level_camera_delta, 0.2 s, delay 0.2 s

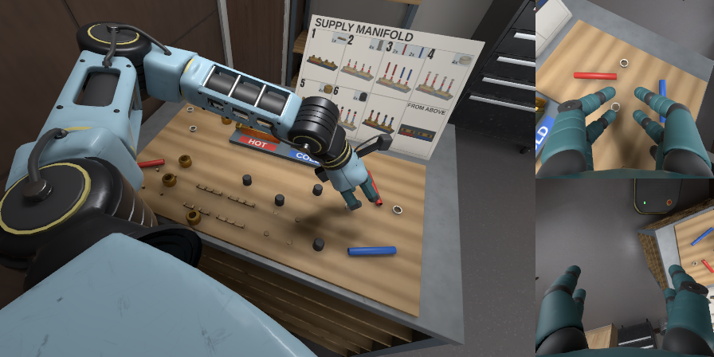R 504 199 -11, 0 100 0, -72 0 69, 112, tips 19 -66 131, 19 66 131, -19 66 131, -19 -66 131. L 197 450 307, 58 82 1, 9 -5 -99, 24, tips 19 20 131, 19 -20 131, -19 -20 131, -19 20 131. Base. Head 44 53. Camera 559, 0 80 60, 100 0 0

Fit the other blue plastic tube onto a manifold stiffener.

R500500500t500500500i500500500m500500500r500500500 L525525450506507543501t500499500i500500500m500500500r500500500 B500500500
